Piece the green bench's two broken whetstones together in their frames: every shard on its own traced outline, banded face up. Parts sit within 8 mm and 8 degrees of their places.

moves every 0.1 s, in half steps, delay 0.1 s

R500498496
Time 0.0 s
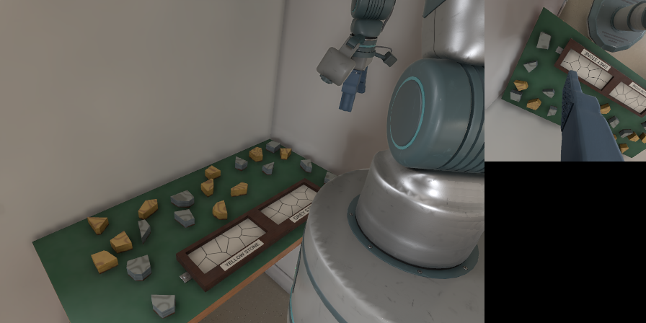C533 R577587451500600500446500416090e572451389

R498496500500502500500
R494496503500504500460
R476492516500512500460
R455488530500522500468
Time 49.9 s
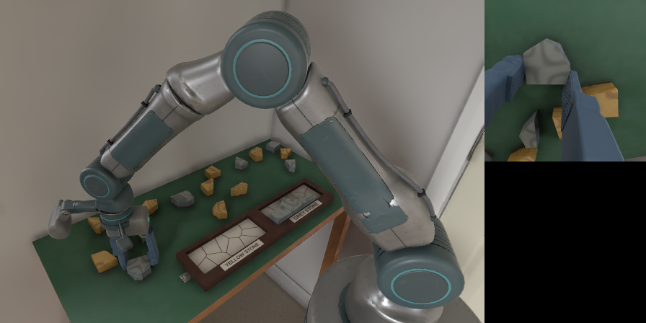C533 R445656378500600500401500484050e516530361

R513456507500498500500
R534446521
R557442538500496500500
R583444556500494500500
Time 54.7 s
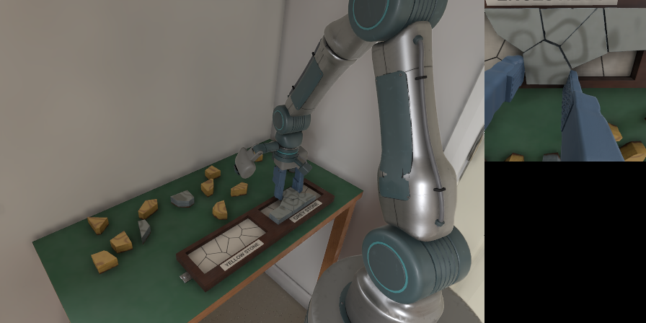C533 R540655442500600501409500458050e564515388

hold
hold
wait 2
R500490498
R498480498
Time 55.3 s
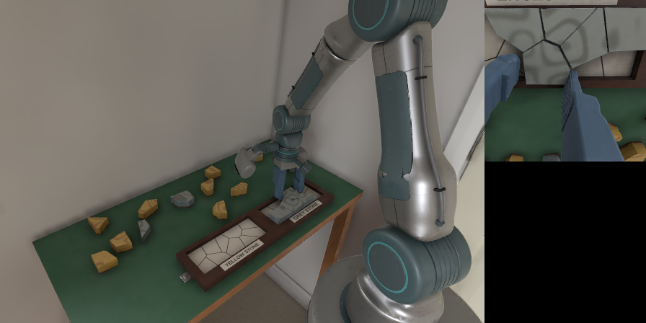C533 R540655442500600500409500458056e564515388

R498464498
R498454500500498500485
R491452511500496502500
R479458526497490506500
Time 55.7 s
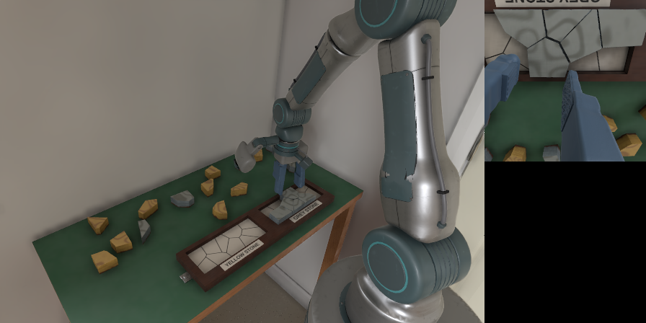C533 R539648442499600501409500458056e566513383

R459474550493482509500
R441488573491474513500
R427500589490470515500
R422504597488468517500
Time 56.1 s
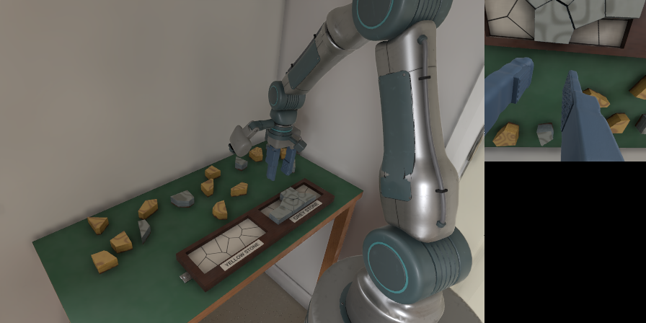C533 R529643454492600495417491445041e562518393

R420510597486466517500
R422514595486466517500
R432516582489470515500
R445516567491476513500
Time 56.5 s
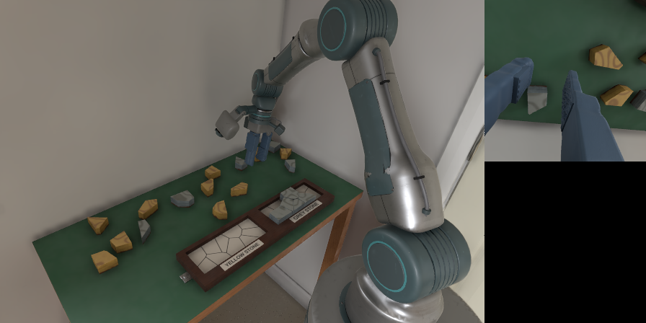C533 R513646474484597482434476429041e554535413

R466512541495484508500
R482508520498492504500
R493500505
hold
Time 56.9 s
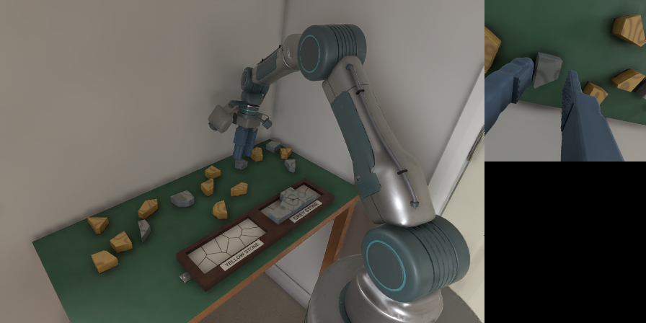C533 R507648482482595476443470424041e552543419

hold
hold
R500506498
R500512496
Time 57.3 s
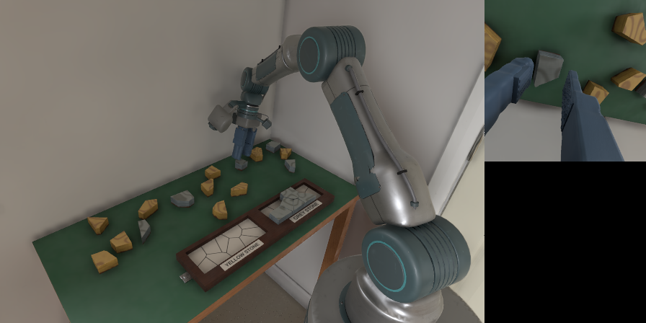C533 R507649482482595476443470424041e552544419

R500520496
R500522498
R500520498
R502514498
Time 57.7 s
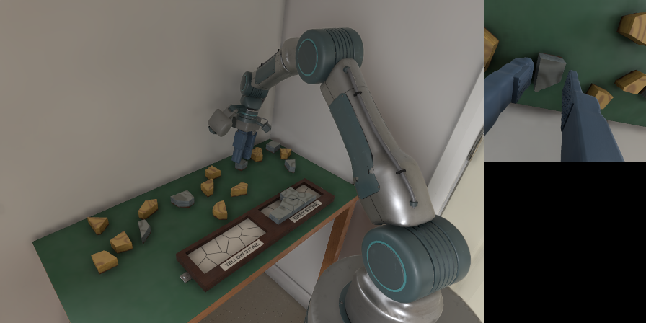C533 R507653482482595476443470424041e551546421

hold
hold
hold
R500498498500502500482
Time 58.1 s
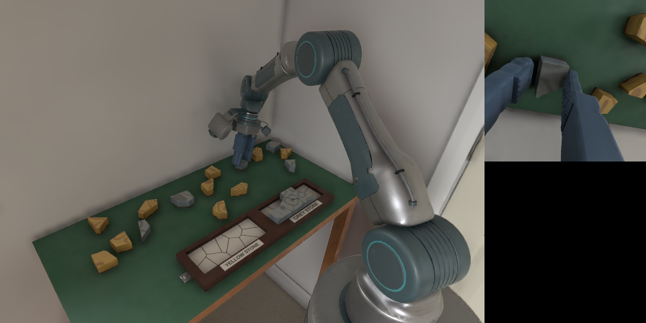C533 R507655482482595476443470424041e551546421

hold
hold
hold
hold
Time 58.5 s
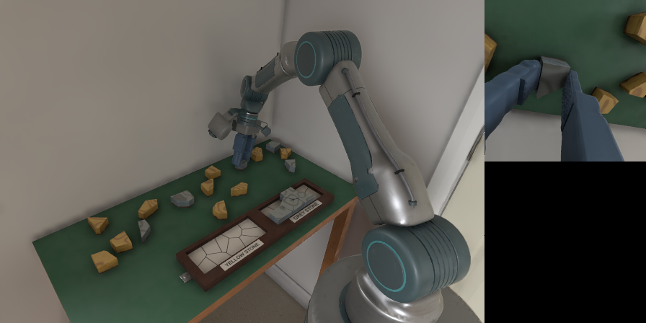C533 R507655482481595476442470424031e551546421

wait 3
R500488498
R502480498
R505468494502498500500
R511458489500494500500
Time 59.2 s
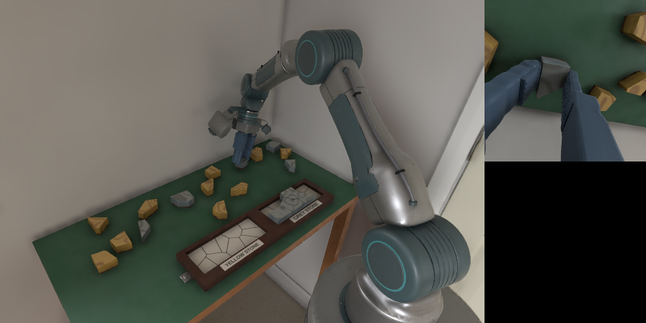C533 R507652482481595477442470424031e552544420

R531448473500486500500
R557446455500476500500
R583450432500466500500
R598458417498458500500
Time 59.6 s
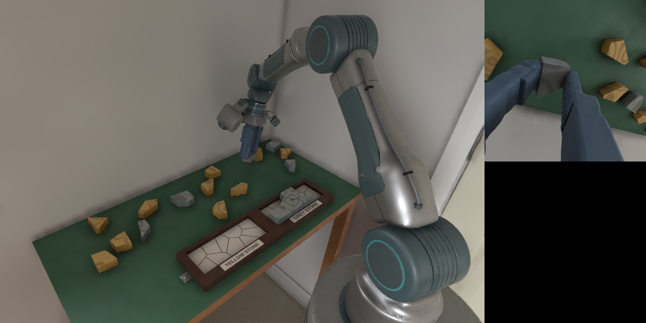C533 R517642474485596475455471416031e557534412

R607472410498454500500
R611488410498454498500
R611504410498454498500
R607514412498454498500
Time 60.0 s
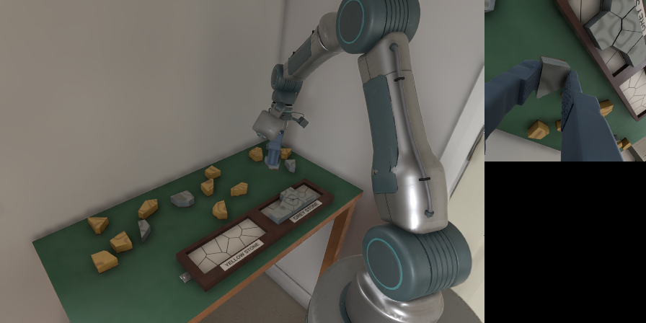C533 R539640456493596471484470406031e566522401

R596520423498458498500
R578518437498466498500
R550514459498478498500
R526508476500488498500
